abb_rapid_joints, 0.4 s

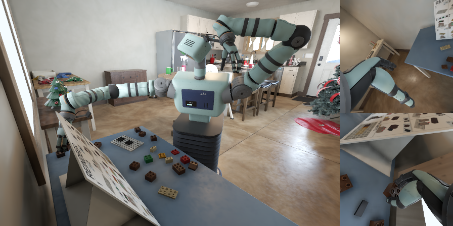R joints 62 81 -36 73 110 -65 -14, 658 -473 817, 11 -18 -98, 86 52 0, 26, tips 13 21 104, 20 59 105, 5 59 105. L joints 170 72 -82 123 -122 154 -129, 329 150 1136, 0 0 -100, -82 -57 0, 81, tips 13 10 103, 18 -89 104, 3 -90 105. Torso joints 103. Base. Camera 1067 156 1194, -88 -32 -34, -34 94 0
T_ROB_R: MoveAbsJ [62.3,80.7,-35.6,73.0,109.9,-64.7,-13.9], vmax, fine, tool0;
T_ROB_R: g_MoveTo 25.8;
T_ROB_R: Set_thumb [12.9,20.9,104.0];
T_ROB_R: Set_index [20.3,59.2,105.4];
T_ROB_R: Set_middle [4.8,59.4,104.9];
T_ROB_L: MoveAbsJ [170.5,71.9,-82.1,123.3,-121.9,154.5,-128.8], vmax, fine, tool0;
T_ROB_L: g_MoveTo 80.6;
T_ROB_L: Set_thumb [12.7,10.3,103.3];
T_ROB_L: Set_index [17.8,-89.0,104.3];
T_ROB_L: Set_middle [3.4,-89.5,105.2];
Set_torso [102.7];
Set_base [0.0,0.0,0.0];

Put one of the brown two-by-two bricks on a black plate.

T_ROB_R: MoveAbsJ [60.0,94.0,-36.7,89.4,103.4,-62.6,12.8], vmax, fine, tool0;
T_ROB_R: g_MoveTo 10.9;
T_ROB_R: Set_thumb [15.0,45.2,95.1];
T_ROB_R: Set_index [18.8,45.6,101.9];
T_ROB_R: Set_middle [4.4,46.8,100.6];
T_ROB_L: MoveAbsJ [170.4,71.9,-82.1,123.3,-121.9,154.4,-128.8], vmax, fine, tool0;
Set_base [0.1,0.1,0.0];
